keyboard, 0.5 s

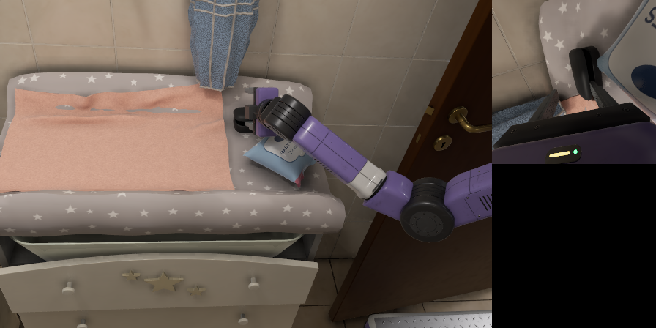R 103 833 987, -22 58 78, 9 81 -58, 72. Camera 1092, 8 72 69, 99 -11 0

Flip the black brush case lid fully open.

> a1 r12 w6
